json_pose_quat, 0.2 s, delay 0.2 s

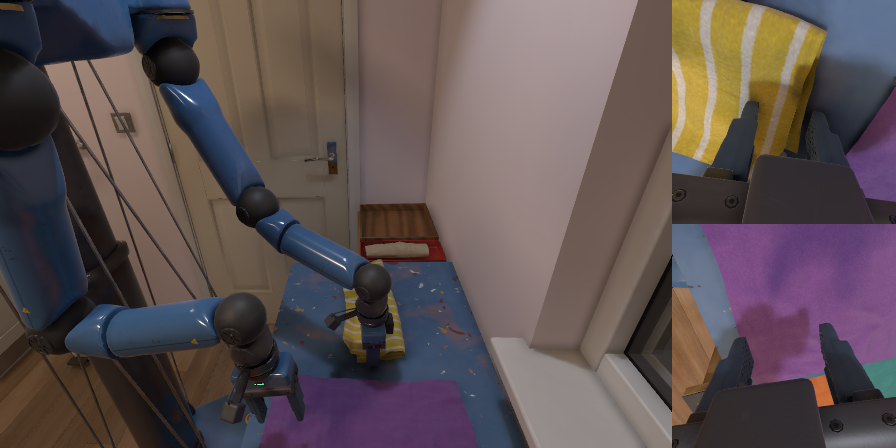R 346 -236 916, 14 0 -99, 99 -1 14, 60. L 513 -33 839, 0 11 -99, 7 -99 -10, 44. Base. Camera 494 -612 1504, -7 87 -48, 100 6 -5
{"right": {"position": [0.346, -0.236, 0.916], "rotation": [0.051, 0.707, 0.703, 0.051], "gripper": 0.060}, "left": {"position": [0.513, -0.033, 0.839], "rotation": [0.053, -0.998, -0.038, 0.000], "gripper": 0.044}, "base": [0.000, 0.000, 0.000]}

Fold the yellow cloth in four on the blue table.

{"left": {"position": [0.513, -0.034, 0.833]}}
